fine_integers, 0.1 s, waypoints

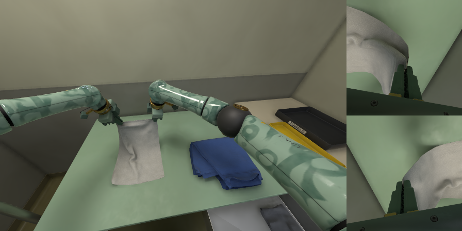R 638 17 1005, 30 16 -94, -95 -1 -31, 2. L 637 202 1004, 31 -21 -93, 95 3 31, 3. Base. Head -8 38. Camera 145 -12 1406, 78 -11 -62, -14 -99 0
63773,1718,100464,-20219,19452,-1532,187,63714,20226,100430,19617,19471,988,335,0,0,0,-1404,6637

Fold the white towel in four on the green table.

63832,1743,100414,-20211,19452,-1539,337,63761,20241,100444,19616,19518,981,412,-18,-6,5,-1415,6701
